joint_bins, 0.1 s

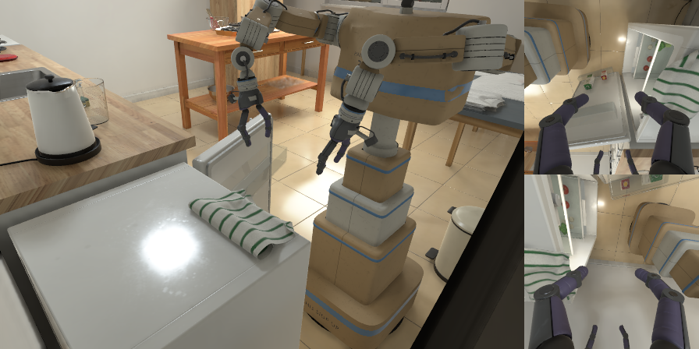R joints 106 15 -115 64 -65 33 -42, 494 -162 964, -3 26 -97, -99 -11 0, 71, tips 0 -44 146, 0 43 147. L joints 103 13 -103 75 -68 18 -18, 467 92 965, 3 -26 -97, 99 11 1, 69, tips 0 43 146, 0 -43 147. Torso joints 511. Base. Camera 1162 562 1409, -59 -62 -51, -73 68 2

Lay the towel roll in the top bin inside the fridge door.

128 128 128 128 128 128 128 142 128 128 128 128 128 128 128 128 128 128 128 128 128 142 128 128 128 128 128 128 128 143 133 127
